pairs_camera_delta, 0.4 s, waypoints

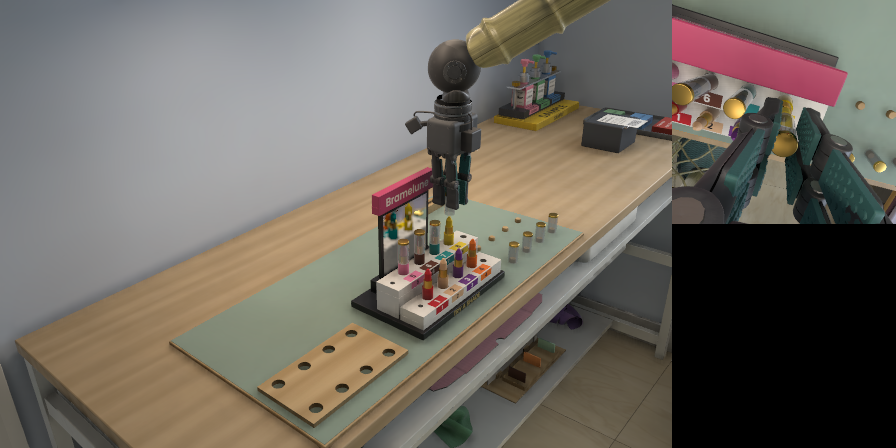R 207 -53 1171, 5 90 44, 69 -35 64, 15. Base. Camera 1519, -5 -90 -44

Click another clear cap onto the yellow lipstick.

position x=+1 y=+22 z=+11 rotation rx=+0.3 ry=-0.2 rz=+0.3 grip=-15 | base forward=+0 left=+0 turn_left=+0.0
